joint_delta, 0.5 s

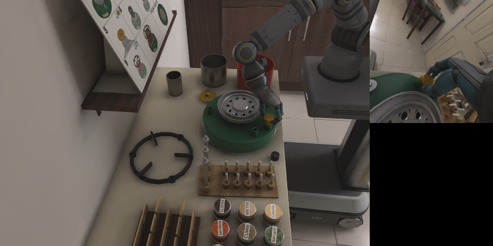R joints -51 31 -19 91 47 76 -122, 331 323 112, 0 -1 -100, -74 68 -1, 27, tips 12 20 104, 20 59 105, 5 59 105. Torso joints 499. Base. Camera 427 1001 775, 17 -68 -71, -98 -16 -9

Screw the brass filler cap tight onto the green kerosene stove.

R416339446734600176772484t505520494i498489497m500490496 T499
